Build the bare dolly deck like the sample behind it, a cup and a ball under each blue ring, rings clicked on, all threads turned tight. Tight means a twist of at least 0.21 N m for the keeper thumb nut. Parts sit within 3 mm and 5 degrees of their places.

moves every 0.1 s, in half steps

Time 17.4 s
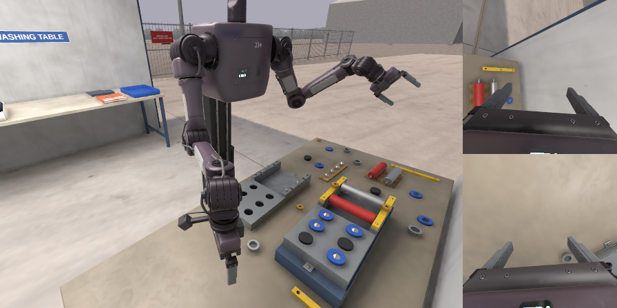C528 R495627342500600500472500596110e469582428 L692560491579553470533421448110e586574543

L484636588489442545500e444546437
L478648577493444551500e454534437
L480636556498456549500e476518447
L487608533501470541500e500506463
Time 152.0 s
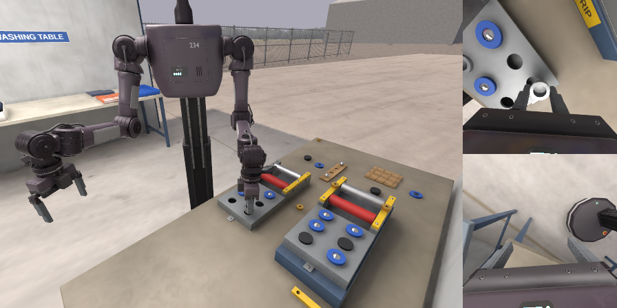C528 R372616380500600500525500597110e391582466 L517638402500600500502500400038e512585493

L501504524500490500500
L501500513
hold
hold
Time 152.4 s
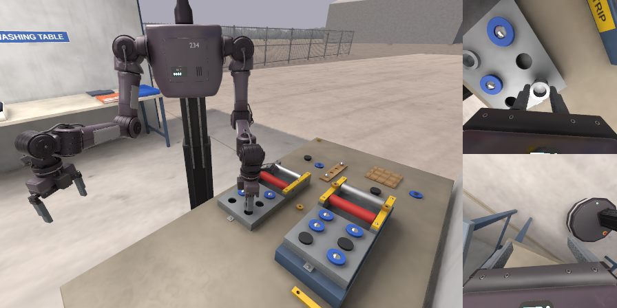C528 R372616380500600500525500597110e391582466 L517639406501600500507500400038e512586497

hold
hold
hold
L500500500
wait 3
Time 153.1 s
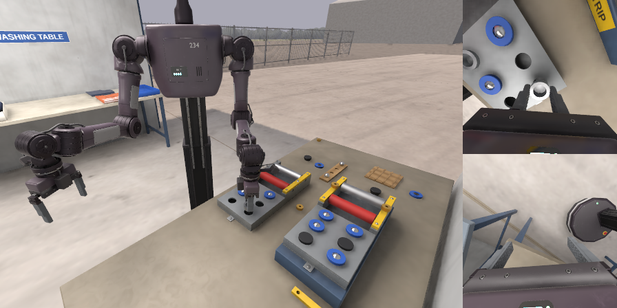C528 R372616380500600500525500597110e391582466 L516639405501600500507500400038e512586496

L500508500
L498518499
L500522500
L501522503
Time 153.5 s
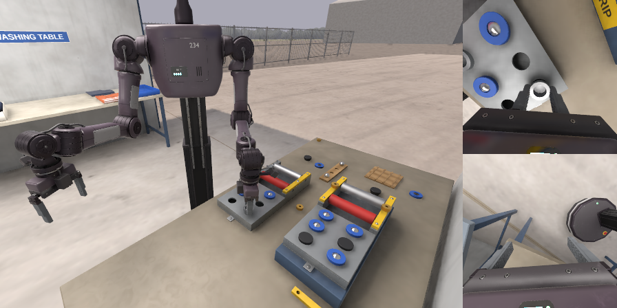C528 R372616380500600500525500597110e391582466 L516643405501600500507500400038e512586496

L501516503
L499512502
hold
hold
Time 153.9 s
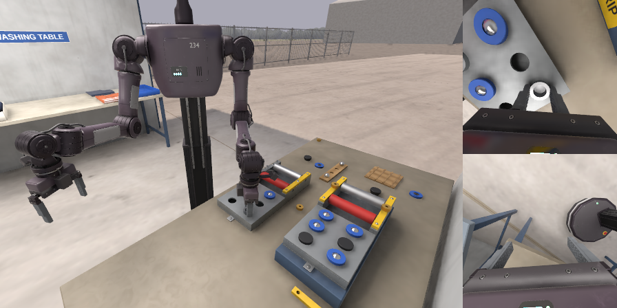C528 R372616380500600500525500597110e391582466 L516646405501600500507500400038e511586496

L501498503499500502513
hold
hold
hold
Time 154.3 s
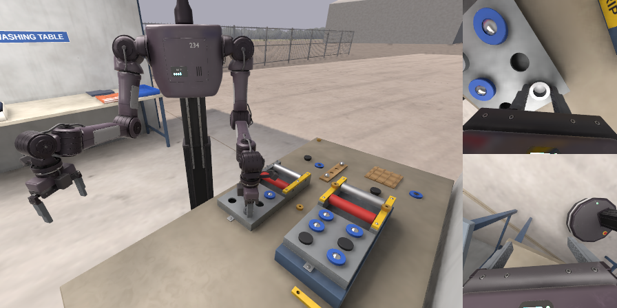C528 R372616380500600500525500597110e391582466 L516646405500600500507500400043e511586496

hold
hold
L502496501
L503482503500498500500
L510466508500496500504
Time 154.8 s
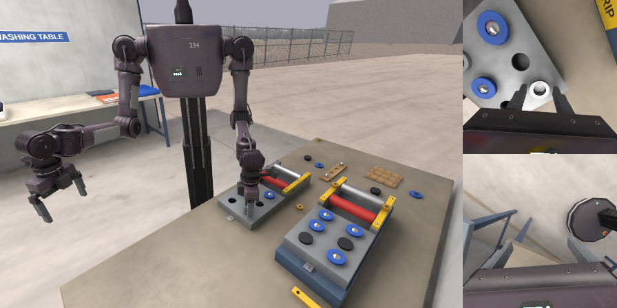C528 R372616380500600500525500597110e391582466 L517643405500600500508500400051e511586496

L527454519500488500500
L548452532500478500500
L571470550500466500500
L590488562500454500500e498502538
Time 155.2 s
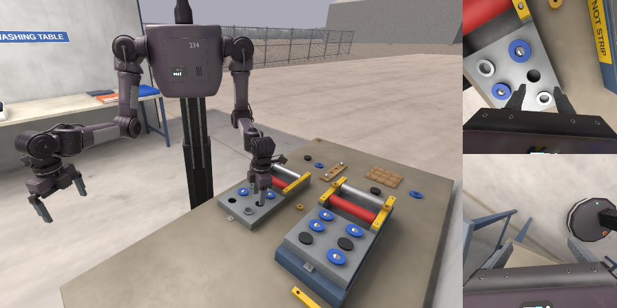C528 R372616380500600500525500597110e391582466 L529635413500600500528500404055e513586501

L598498572502448501500
L599500576502444501500
L595500579500442500500
L592500582501442498500
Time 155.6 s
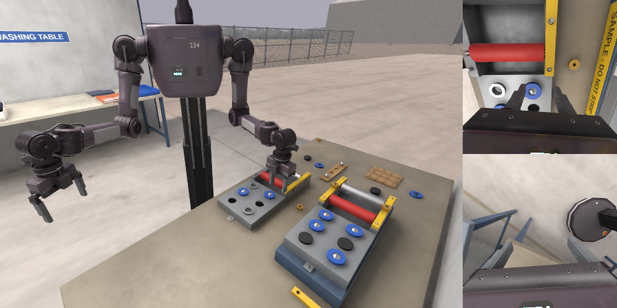C528 R372616380500600500525500597110e391582466 L547635427499600500561500421055e510586510

L591500586501440498500
L590498588500440500500
L587500591500438500500
L583500594501438498500
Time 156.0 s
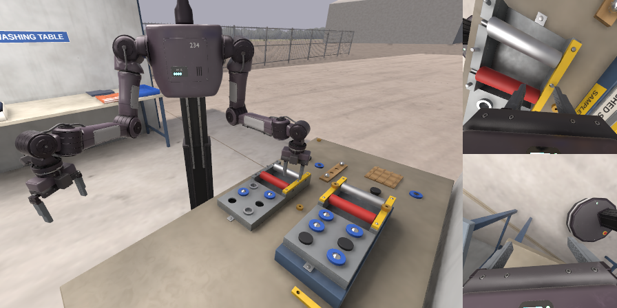C528 R372616380500600500525500597110e391582466 L567635447499600500590500456055e507586514

L580500597501438498500
L577498598500438500500
L572500600502438501500
L569500601503438499500
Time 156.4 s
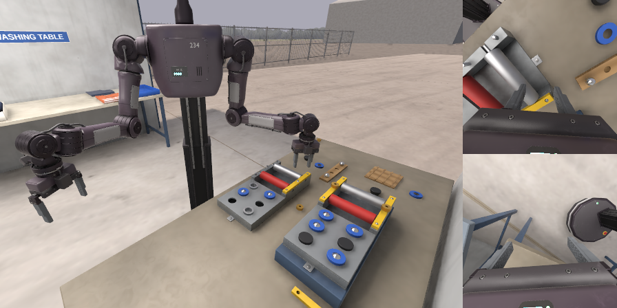C528 R372616380500600500525500597110e391582466 L586635471499600500600501509055e507586513

L568498605501440498500
L565498608500442500500
L560500608500444500500
L558502609501444498500
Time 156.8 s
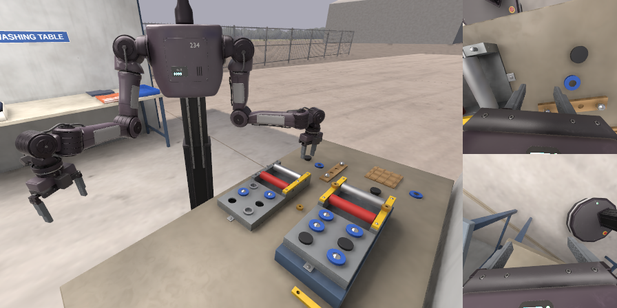C528 R372616380500600500525500597110e391582466 L599635494500600499586501551055e513586511

L550514602503450499500
L543528592502456501500
L534540576500466500500
L526544560501474498500
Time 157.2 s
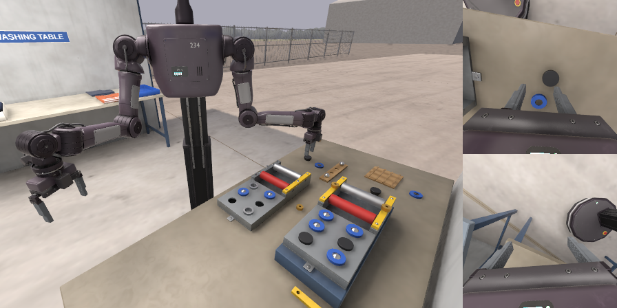C528 R372616380500600500525500597110e391582466 L608642513499600499566501575055e521585507

L516534541503484499500
L507520525503490499500
L501508513
hold
